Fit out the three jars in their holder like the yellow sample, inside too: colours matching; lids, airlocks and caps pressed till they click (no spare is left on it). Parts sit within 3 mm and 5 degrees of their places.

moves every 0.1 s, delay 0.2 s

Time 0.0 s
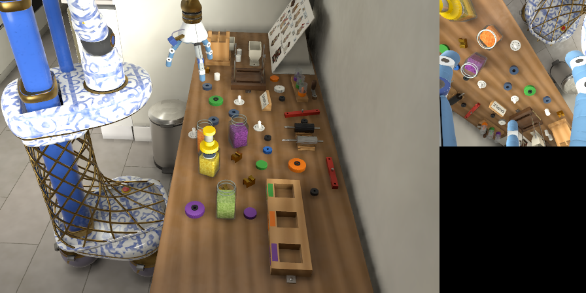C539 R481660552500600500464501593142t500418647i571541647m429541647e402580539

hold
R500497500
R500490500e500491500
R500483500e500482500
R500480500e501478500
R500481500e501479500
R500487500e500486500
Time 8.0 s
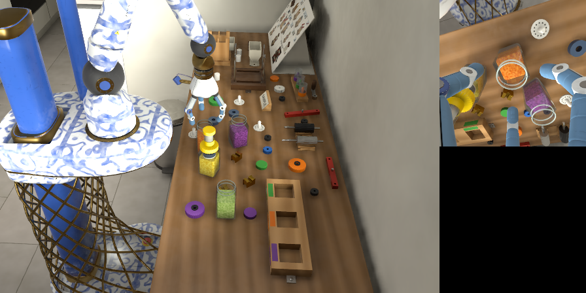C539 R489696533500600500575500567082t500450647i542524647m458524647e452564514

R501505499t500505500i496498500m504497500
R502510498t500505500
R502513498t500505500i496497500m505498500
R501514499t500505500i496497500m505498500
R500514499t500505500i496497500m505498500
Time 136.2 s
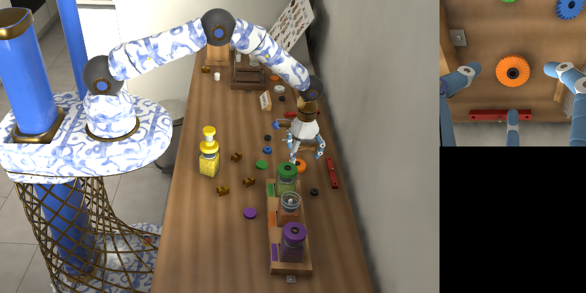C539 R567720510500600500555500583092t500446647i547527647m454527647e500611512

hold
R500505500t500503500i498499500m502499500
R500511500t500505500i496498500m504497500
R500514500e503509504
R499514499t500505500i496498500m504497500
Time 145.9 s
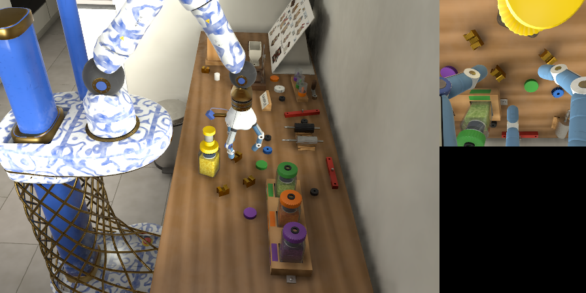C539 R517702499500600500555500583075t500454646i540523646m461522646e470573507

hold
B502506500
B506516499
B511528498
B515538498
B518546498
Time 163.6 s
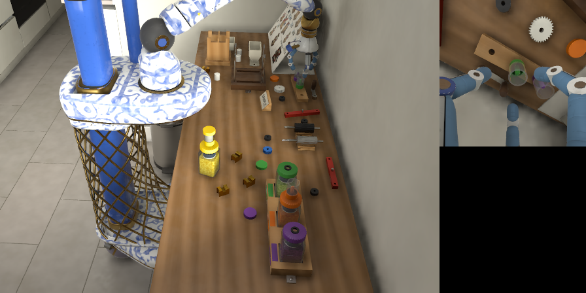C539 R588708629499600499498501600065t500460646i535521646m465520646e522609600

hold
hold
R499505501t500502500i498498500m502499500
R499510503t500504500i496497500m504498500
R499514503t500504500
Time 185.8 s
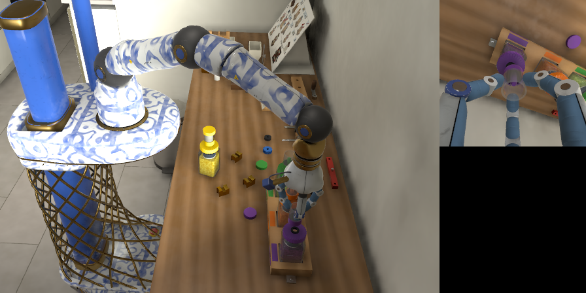C539 R546684418500600500515500599027t500479646i521511646m482510646e486604470

R502505499
R503510498
R503513498
R501513499
R500508500
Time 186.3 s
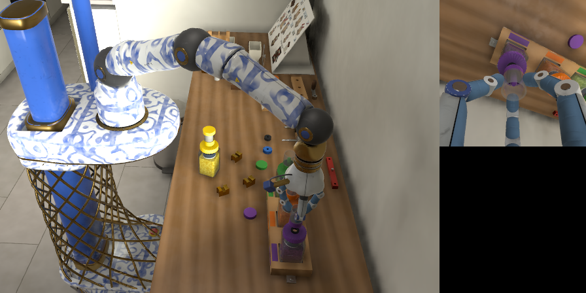C539 R547687417500600500515500599027t500479646i520512646m482510646e487607469

hold
hold
hold
R500500500t500521489i472485482m527486482
R500501500t500534478i459477464m540478464
Rt500538472i455475455m544475455
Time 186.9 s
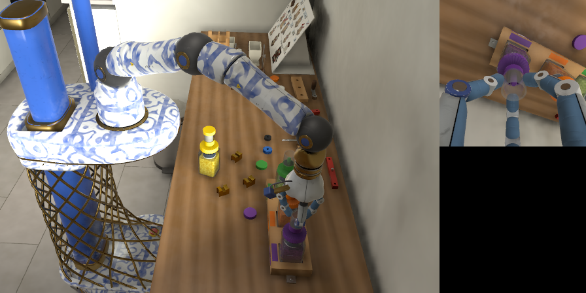C539 R547690417500600500515500599027t500479646i520512646m482510646e487608469

R500502500m544475455
R500506500
R500510500
R500513500t500535474m544475454
R500517500
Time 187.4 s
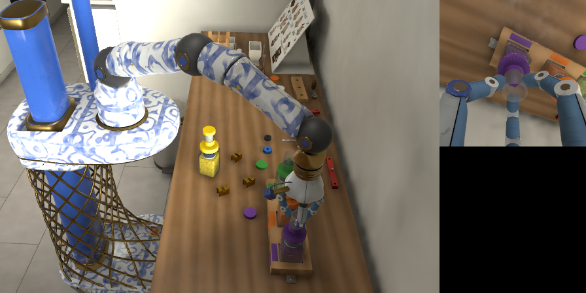C539 R547691417500600500515500599025t500482644i519512645m483510645e487608469

R500517501t500536473i457474458
hold
R501511501
R501507501
R501504501
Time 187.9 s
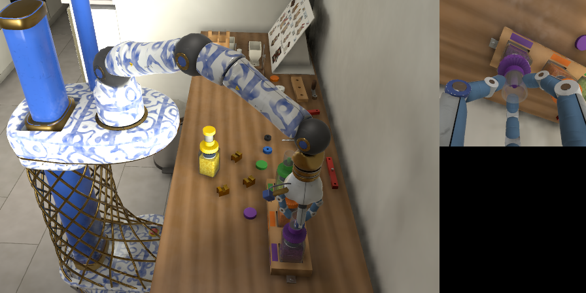C539 R547691417501600500515500599025t500482644i519512644m483510644e487609469

R500500501
hold
hold
Rt500529482i463479472m537479470
Rt500511495i485492493m515491492
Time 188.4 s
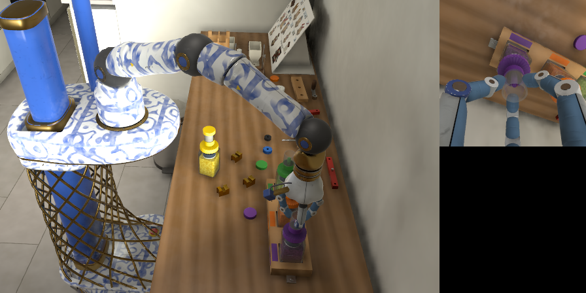C539 R547691417500600500515500599025t500481644i520511645m483510645e487608469

Rt500499500i499500500m500500501
R501501500i501500500
Rt500499500i501501500m499501500
R500498500t500499499i501501499m499501499
R500489501t500495500i504503500m494504499
R500478502t500487501i510506501m488508500
R498468511i509505501m490506501e496479513
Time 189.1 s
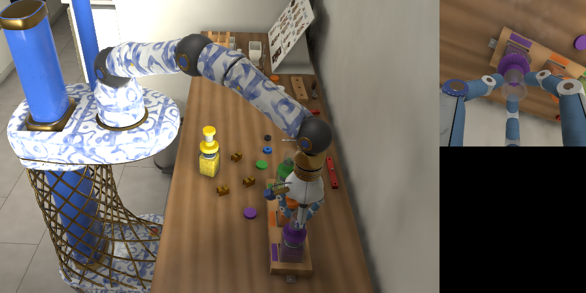C539 R547690417500600500515500599032t500477645i523513645m480511645e487608469

R495465523t500492501i505503501
R492477538t500497501
R489493548
R488501553500499501500
R489503553
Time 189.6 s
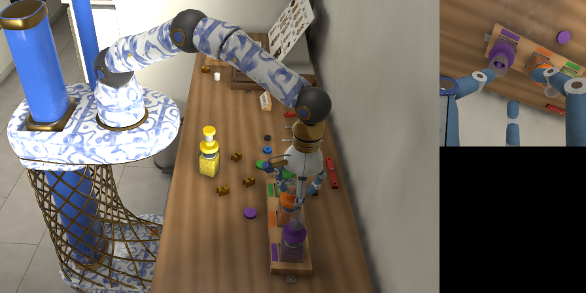C539 R545677430501600500515500599055t500464646i531518646m470518646e482590480

R489503553
R488503553
R488503553501499500500
R489503553
R489503553
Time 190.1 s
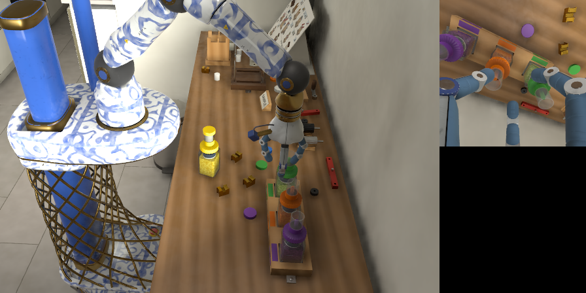C539 R540678456500600499514501599055t500464646i531518646m470518646e477579493

R489503553
R489503553500499501500
R489503553
R489503553
R489503553
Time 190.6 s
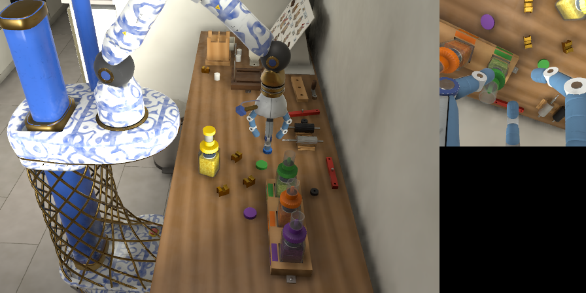C539 R534680485500600499513501599055t500464646i531518646m470518646e470571505

R489503553501499500500
R489503553
R489503552
R488503553
R489503553501499501500
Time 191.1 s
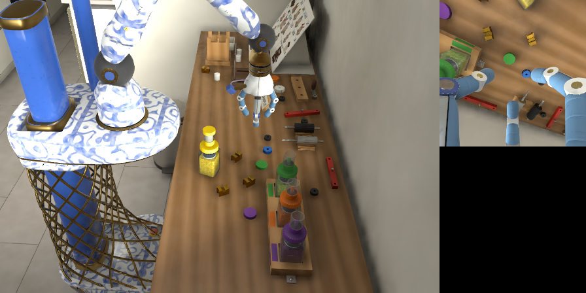C539 R529682514501600499511501599055t500464646i531518646m470518646e465567516

R489503553e499501521
R489503553
R488503553
R489503552501499500500
R489503552
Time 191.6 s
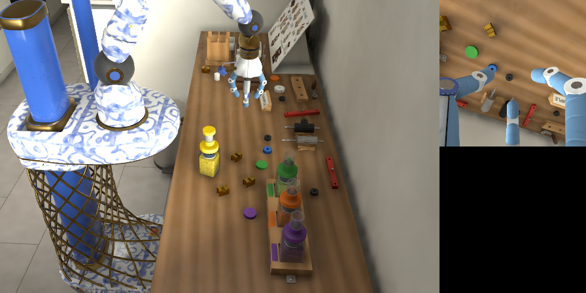C539 R523683543500600499511501599055t500464646i531518646m470518646e464567526

R489503553
R488503553
R489503553500499500500
R489503553
R489503553
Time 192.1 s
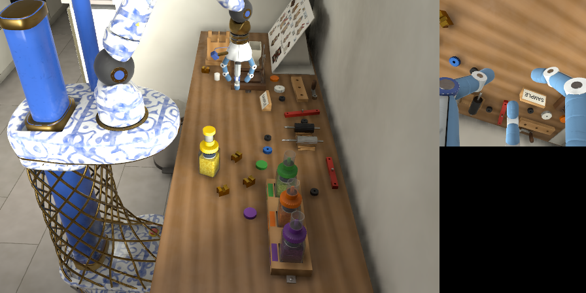C539 R518685572500600500510500600055t500464646i531518646m470518646e465570538

R488503553501499500500
R488503553
R489503552m499500500
R489503553
R489503553501499500500
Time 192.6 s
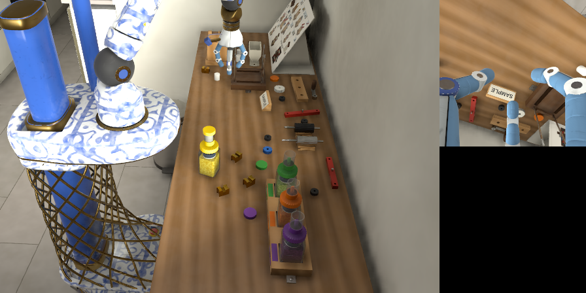C539 R512687604500600499508501600056t500464646i531518646m470518646e468579555

R489504552
R489506551
R489512551
R489518550501499499500
R490523548
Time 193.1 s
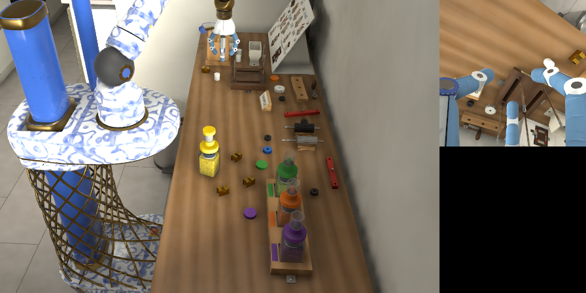C539 R507689630499600499507501600056t500464646i531518646m469518646e468590569

R491527543
R494537528
R498545513
R501540504
R501530501
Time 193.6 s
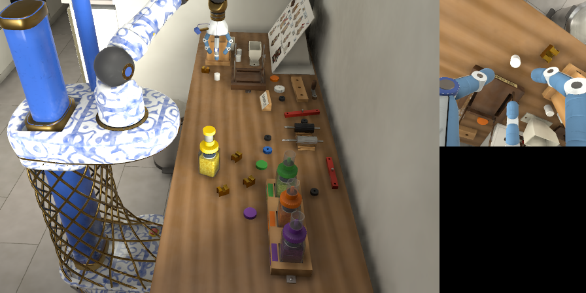C539 R502706654500600499507501600056t500464646i531518646m469518646e468617586

R500516499
hold
hold
hold
R501505500t500503500i498499500m502499500
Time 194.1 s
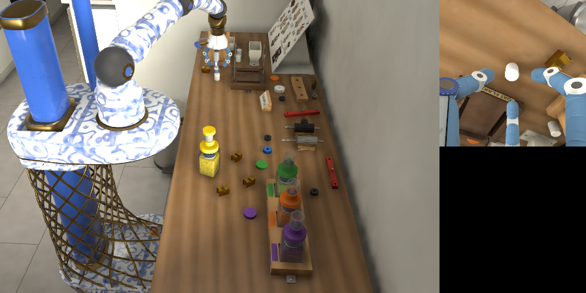C539 R502716654500600500507500600056t500464646i531518646m469518646e468621587

R502511500t500505500i496498500m504498500
R502514500i496498500
R502514500t500505500i496498500m504498500
R501514499t500505500i496498500m503498500
R500512499t500505500i496498500m503498500
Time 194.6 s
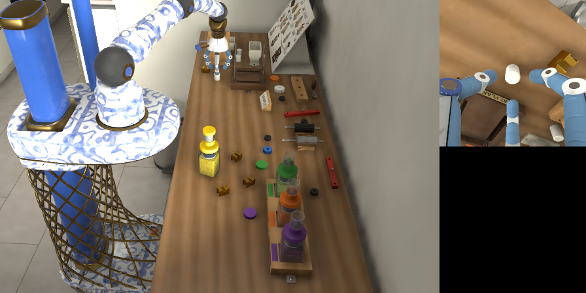C539 R503721654500600500507500600048t500469646i528516646m472516646e469626588

R500507500t500505500i497498500m503498500
R500502500t500505500i497498500m503498500
Rt500505500i497498500m503498500
Rt500505500i497498500m503498500
Rt500505500i496498500m503498500
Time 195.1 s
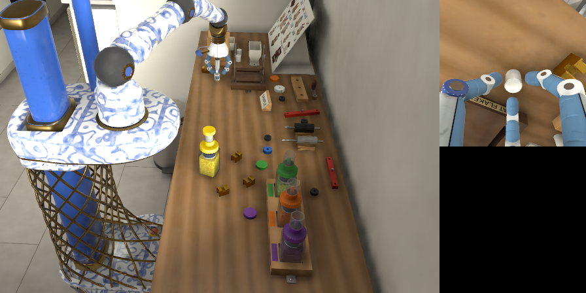C539 R503726654500600500507500600035t500477646i523513646m477513646e469628589

Rt500505500i496498500m503498500
Rt500505500i496498500m503498500
Rt500505500i496497500m504498500
Rt500499500i501500500
Rm504498501
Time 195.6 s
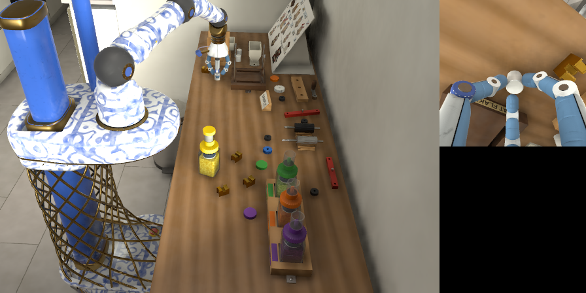C539 R503725654500600500507500600024t500484647i518512647m481510646e469628589

Rt500504498i496497498m502499499
Rt500509497i490494496m507496496
Rm506497496
Rt500507497i490494496m508496496
R500498500t500507497i490494495
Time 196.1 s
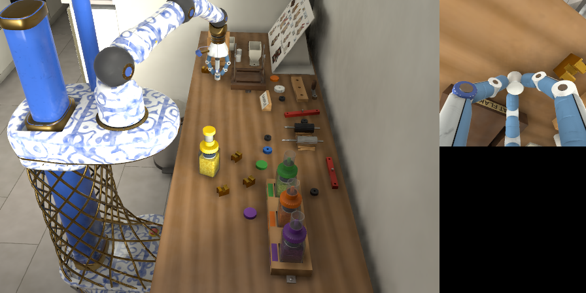C539 R503726654500600500507500600019t500486646i518511646m484509646e469628589

R500488500t500508497i489493495m509495496
R500475500
R500460499
R500450497t500508496i489493495
R502448487t500509495i488493494m511495495
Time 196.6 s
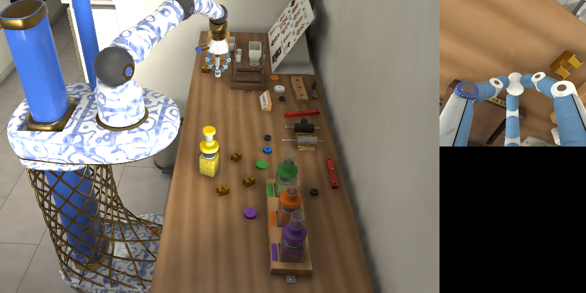C539 R503720654500600500507500600019t500486647i517510646m484509646e469624588

R505452476t500510495i486492493m512494494e497455481
R508462463i485492493m513494494
R510472454
R511480448499501501500
R511485446
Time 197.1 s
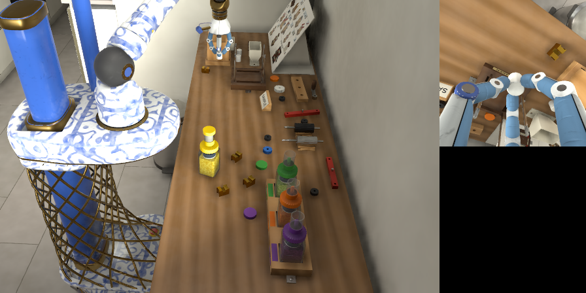C539 R504695645501600501507499600018t500487646i517511646m484509646e467601578

R512491445
R512494444
R512496444499501500500
R512496444
R512496445
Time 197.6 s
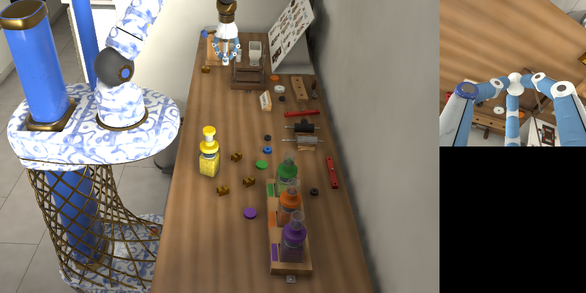C539 R511688613500600501508499600018t500487646i517511646m484509646e468580556

R511496445
R511495445
R512495445499501501500
R512496445
R512496445499501500500
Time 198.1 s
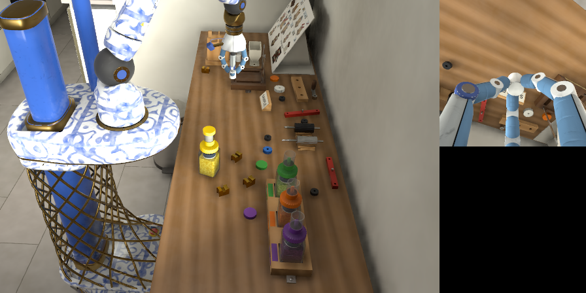C539 R516685582500600500508500600018t500487646i517511646m484509646e466572540

R511495444
R511495444
R512495445500501500500i485492492m513495494
R512496445
R512496445
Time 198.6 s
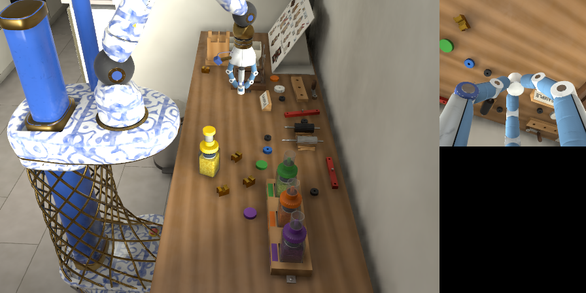C539 R521683555500600500510500600018t500487646i517511646m484509646e464568529

R512496445e500499486
R512495445499501500500
R511495446
R511495445
R512496445
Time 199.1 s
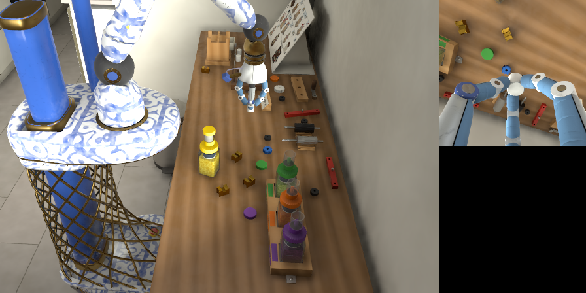C539 R527681525500600501511499599018t500487646i517511646m484509646e464567520

R511496445499501500500
R511495445
R511495445
R512496445
R511496445500501500500
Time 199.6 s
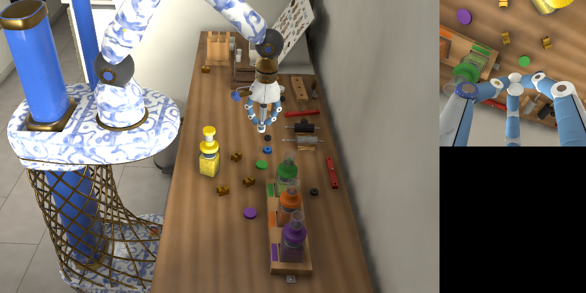C539 R532678495499600500512500599018t500487646i517511646m484509646e468569509

R511496445
R512495445499501499500
R512495445
R511496445
R511497445
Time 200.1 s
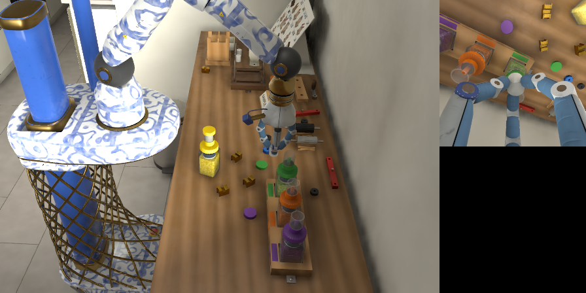C539 R538676465499600501513500599018t500487646i517511646m484509646e474576497

R512498445499501499500
R512498446
R511498446500501500500
R511500448
R508505461
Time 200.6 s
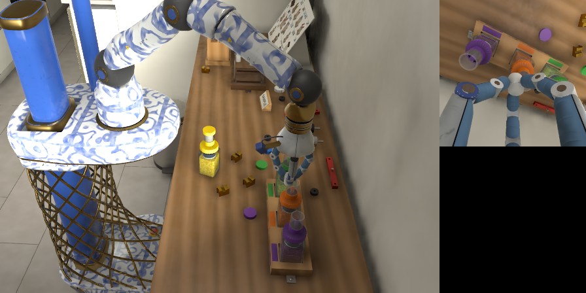C539 R544674434500600500514500599018t500487646i517511646m484509646e481589481

R505510477
R503507491
hold
R500499500499500499500
Rt499509495i485493492m513496494
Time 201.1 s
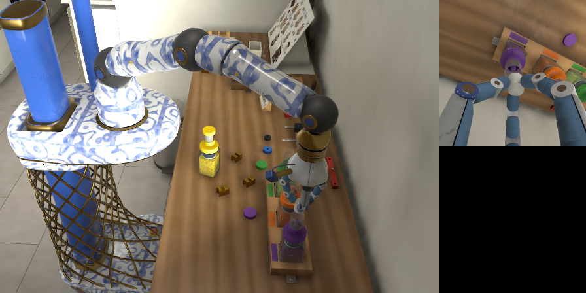C539 R547677417499600501515499599018t500487646i517511646m484509646e486606470

Rt499509495
R500501500t499509496m512496495
R499505499t499509496
R499509498t499509496
R499512499t499509496m513494494
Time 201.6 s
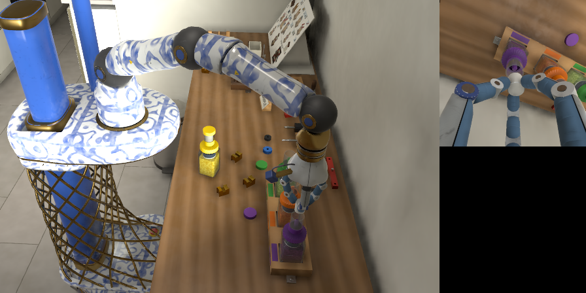C539 R547677417500600500515500599018t500488646i516512646m484510646e486605470

R500513500t499508496
R500513500t499508496
R500512500t499508496
R500507500t499508496m514495494
Rt499508496
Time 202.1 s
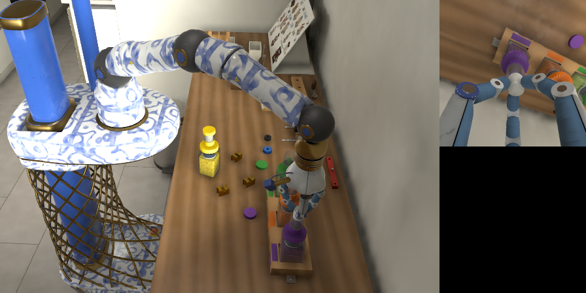C539 R547683416500600500515500599018t500488646i516512646m484510646e486607469

Rt499508496
Rt499508496
Rt499506497i489494495m510496496
R500500500t500502499i496498499m504499499
R500501500t500499500i501500500m499500500
Rt500499500i501501500m499501500
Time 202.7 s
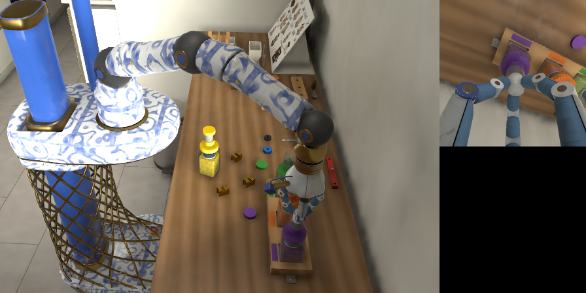C539 R547685416500600500515500599019t500487646i516512646m484510646e487607469

R500499500t500498500i501501500m499501500
Rt500498500i502501500m499501500
R499497500t500493500i505502500m495503500
R499488501500501500500t500486500i510504500m491505500
R498481503500503500500t500482500i514506500m487507500
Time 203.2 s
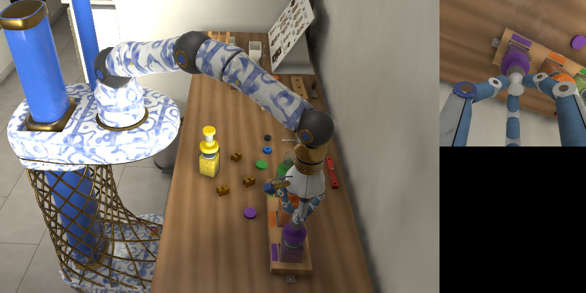C539 R547685416500600500515500599024t500485646i518513647m482511647e487607469

R495486509500510500500t500481500i516508500m484508500
R492495515500516500500t500485500i513507500m487507500e497479515
R490502518500518501500i507503500m493504500e498479517
R490507519500518501500i502500500m498501500e497481516
R489510519501519500500e497484514
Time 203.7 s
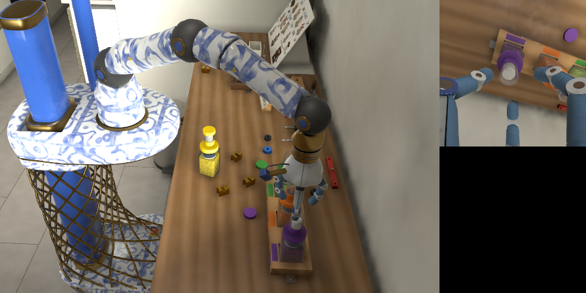C539 R545680420500600500528500596066t500460646i536521647m464520647e485600473

R489511518501519500500
R490512518500519500500
R490513518500519500500
R490513519500518500500
R490513518500518501500
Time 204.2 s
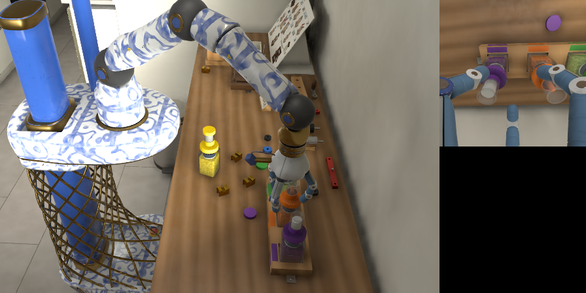C539 R539686431500600500563500578071t500457646i538522647m462522647e483590482

R490512518500519501500
R490513518501519500500
R489513518501518500500
R490513518500518500500
R490516518500519500500
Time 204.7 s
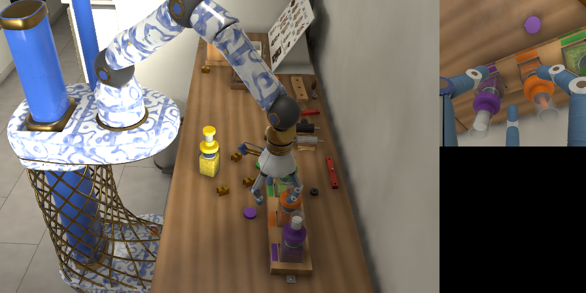C539 R534692440500600500584500554071t500457646i538522647m462522647e483587488

R490519518500519500500
R490523518500518500500
R490527518500518500500
R490533518500518501500
R490536517500518500500
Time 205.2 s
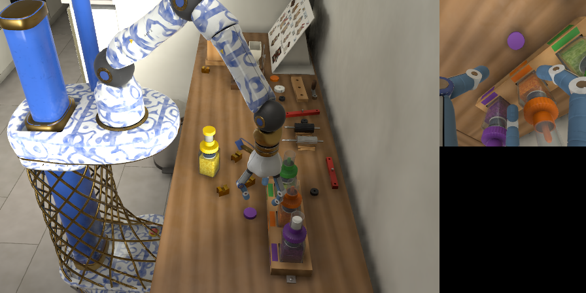C539 R528704451500600500598500518071t500457646i538522647m462522647e486586494

R493532513500513500500
R495526508500508500500
R498515504
hold
hold
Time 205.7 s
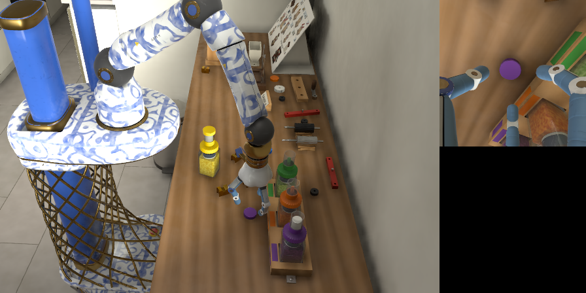C539 R524719458500600499600500494071t500457646i538522647m462522647e491592495

hold
R499505498t500503500i497499500m503499500
R498511497501500500500t500505500i495498500m505497500
R498514497
R498514498t500505500i495497500m505497500
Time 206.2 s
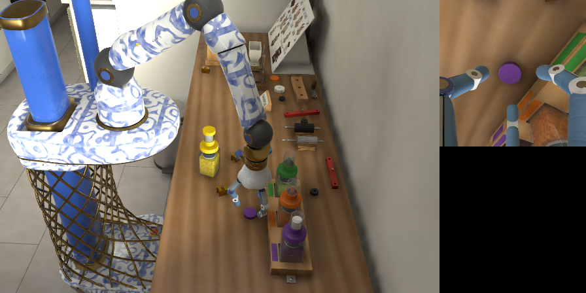C539 R524722458500600500600500494068t500458646i537521647m464521647e492594493

R499513500t500505500i496497500m505497500
R500512500t500505500i496497500m505497500
R500507500t500505500i495497500m505497500
R500502500t500505500i495497500m505497500
Rt500505500i495497500m505497500
